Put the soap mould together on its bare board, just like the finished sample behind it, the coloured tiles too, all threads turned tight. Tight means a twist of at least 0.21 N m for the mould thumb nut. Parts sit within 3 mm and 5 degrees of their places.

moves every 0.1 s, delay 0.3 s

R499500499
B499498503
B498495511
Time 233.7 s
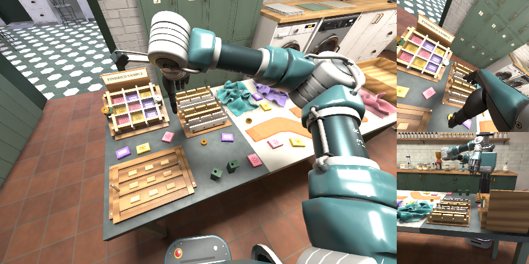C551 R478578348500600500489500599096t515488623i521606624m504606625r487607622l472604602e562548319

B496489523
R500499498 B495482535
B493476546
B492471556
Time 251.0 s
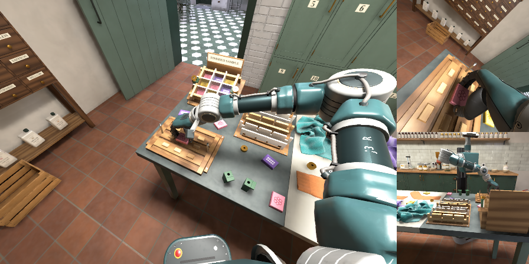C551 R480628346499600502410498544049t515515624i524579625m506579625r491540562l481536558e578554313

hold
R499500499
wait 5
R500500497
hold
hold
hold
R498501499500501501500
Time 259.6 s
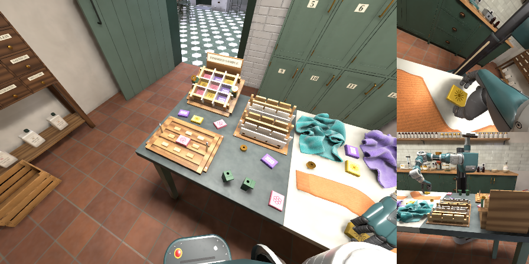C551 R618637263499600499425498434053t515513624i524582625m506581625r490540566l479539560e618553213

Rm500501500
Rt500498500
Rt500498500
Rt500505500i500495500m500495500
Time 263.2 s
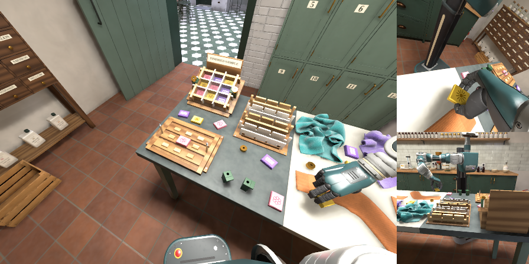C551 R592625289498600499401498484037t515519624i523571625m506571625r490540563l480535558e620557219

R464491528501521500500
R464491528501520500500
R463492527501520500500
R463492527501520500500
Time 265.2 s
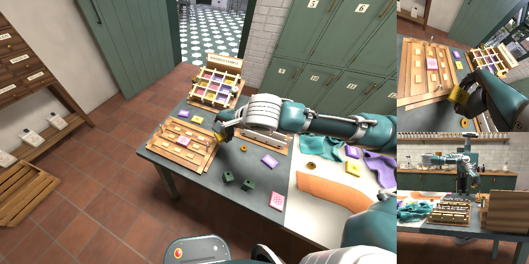C551 R513609339498600502472497596037t515519624i523571625m506571625r490540563l480535558e604561291

R456503514500520500500e444503541
R455504513500520500500e440502536
R456505513501520500500
R455506512501520499500
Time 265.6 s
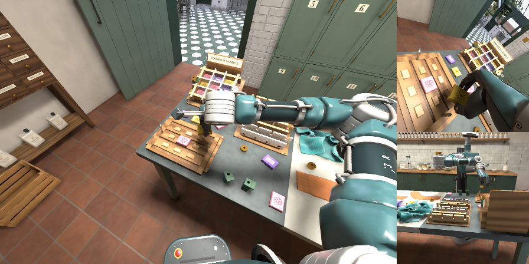C551 R495610345498600502500498600037t515519624i523571625m506571625r490540563l480535558e583564310

R455506511501520499500
R455507510501519500500e438506513
R460508509501517500500e445495509
R468511507501514500500e455493505
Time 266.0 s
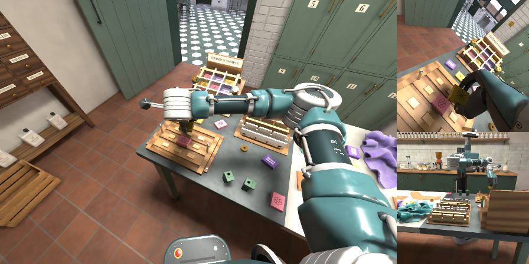C551 R478613350499600503528497596037t515519624i523571625m506571625r490540563l480535558e557566321

R480520504501509500500e473505501
R490528501e485513499
R497530499
R499522499
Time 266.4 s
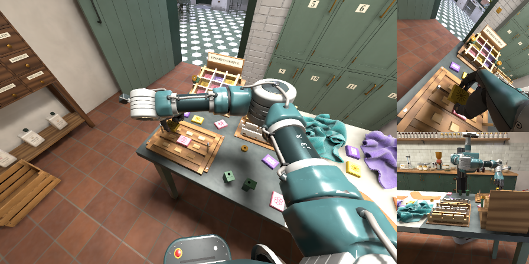C551 R467618352500600504544497590037t515519624i523571625m506571625r490540563l480535558e540566323

R499512499
R499505499
hold
R500500499
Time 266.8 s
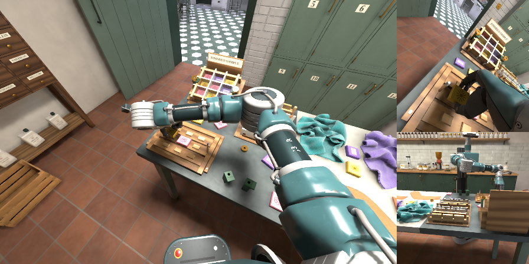C551 R466627353500600504544497590037t515519624i523571625m506571625r490540563l480535558e538571322

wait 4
R500500497
hold
hold
hold
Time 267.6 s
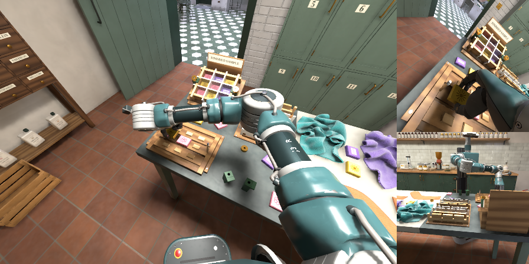C551 R466628352500600504544497590037t515519624i523571625m506571625r490540563l480535558e538571322

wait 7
R500503500499500501500
R501507500
R501509500499500501500
R500509499
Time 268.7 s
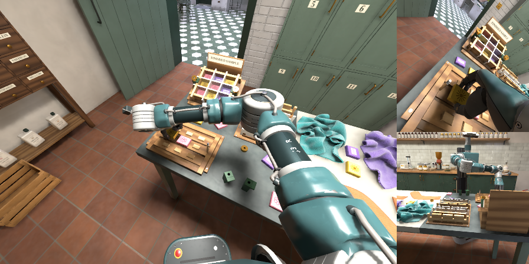C551 R466628352499600503544498590037t515519624i523571625m506571625r490540563l480535558e538571322

R499508499
R499507499
R499505499
R500504499
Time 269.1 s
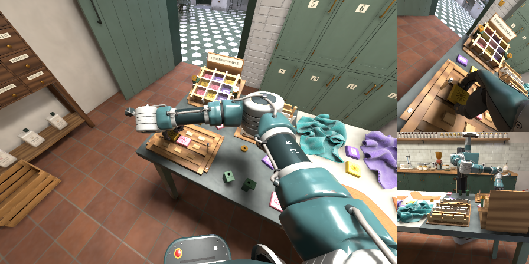C551 R467632352498600502544499590037t515519624i523571625m506571625r490540563l480535558e539574322

hold
hold
Rt501513498i499494499m500495499
R500500499t500504500i500498500m500498500
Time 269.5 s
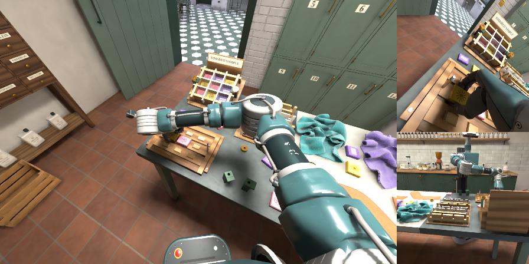C551 R467633353498600502544499590038t515519624i523571625m506572625r490540563l480535558e539574322

Rt500499500i500501500m500501500
Rt500499500i500501500m500501500
R499499499t500498500i500502500m500502500
R499497499t500498500i500503500m500503500
R500488499t500495500i500506500m500506500l500501500
R502478498i500506500m500506500r500500501
R512472495t500498500i500505500r500500502l499502502e513484502
R523471492e524483501
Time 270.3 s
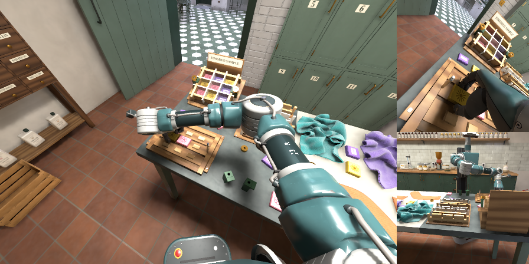C551 R467633352498600502544499590043t514516624i523574625m506574625r490540563l480535558e539574322

R537473488m500501500r500500502l500502501e536481499
R546476486e544473496
R551477485l500501500e549471491
R551477484499500499500l500501500
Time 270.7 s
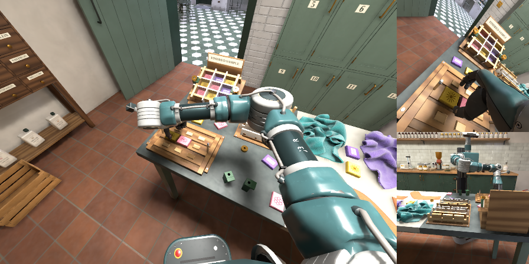C551 R475620350498600503544498590052t514513624i523580625m506580625r490540565l479537560e549567322

R551479483499501499500
R551483483499502499500
R552487484500505499500
R553496483500508499500
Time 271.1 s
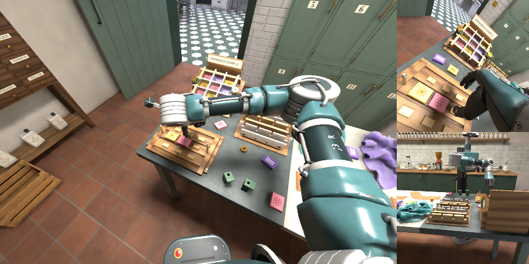C551 R496614344499600502544499590052t514513624i523580625m506580625r490540566l479539560e569560318

R554505483499510499500
R553512483499510499500
R552516483499510499500
R551517483500510499500
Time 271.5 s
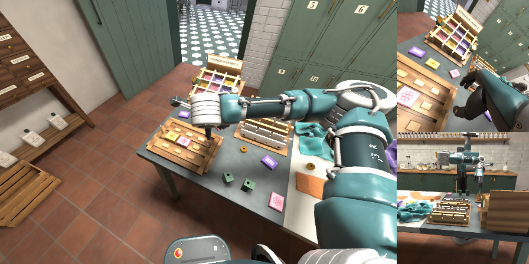C551 R515611339499600503551498586052t514513624i523580625m506580625r490540566l479539560e588560307

R551518483500510499500e537490461
R551519484500509499500e534490457
R551518484500509499500t501500500e532498453
R551519483499509499500
